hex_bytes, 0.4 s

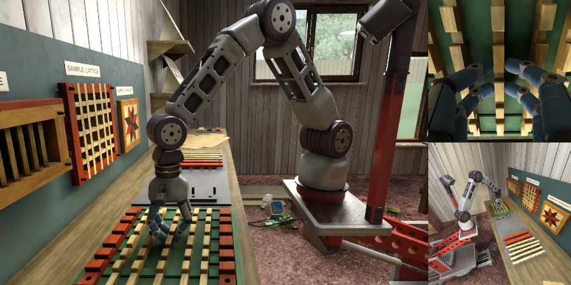R -107 349 535, 0 100 -1, -100 0 1, 13, tips 18 -15 146, 18 14 146, -18 14 146, -18 -15 147. Camera 1245, 0 23 97, 100 0 0

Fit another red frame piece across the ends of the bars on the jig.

7577FD69A8027FF764B7780077580180088C7FF8008998008007757FF
